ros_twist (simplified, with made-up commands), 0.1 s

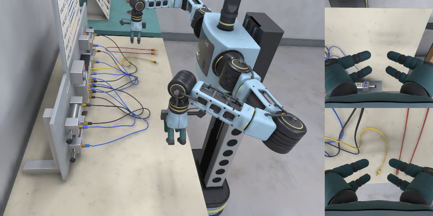R 372 -437 122, -1 1 -100, -10 -100 -1, 35, tips 19 -26 110, 19 26 110, -19 26 110, -19 -26 110. L 295 373 192, 0 0 -100, 1 100 0, 28, tips 19 22 109, 19 -22 109, -19 -22 109, -19 22 109. Base. Camera 475 963 842, -17 -74 -65, -99 13 11

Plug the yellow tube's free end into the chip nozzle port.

right_twist: {linear: {x: -0.005, y: -0.012, z: -0.051}, angular: {x: 0.02, y: -0.01, z: -0.15}}
right_gripper: {position: 0.036}
right_thumb: {thumb_x: 0.000, thumb_y: 0.000, thumb_z: 0.000}
right_index: {index_x: 0.000, index_y: 0.000, index_z: 0.000}
right_middle: {middle_x: 0.000, middle_y: 0.000, middle_z: 0.000}
right_ring: {ring_x: 0.000, ring_y: 0.000, ring_z: 0.000}
left_twist: {linear: {x: 0.000, y: 0.000, z: 0.000}, angular: {x: 0.00, y: 0.00, z: 0.00}}
left_gripper: {position: 0.028}
left_thumb: {thumb_x: 0.000, thumb_y: 0.000, thumb_z: 0.000}
left_index: {index_x: 0.000, index_y: 0.000, index_z: 0.000}
left_middle: {middle_x: 0.000, middle_y: 0.000, middle_z: 0.000}
left_ring: {ring_x: 0.000, ring_y: 0.000, ring_z: 0.000}
cmd_vel: {linear: {x: 0.000, y: 0.000}, angular: {z: 0.00}}
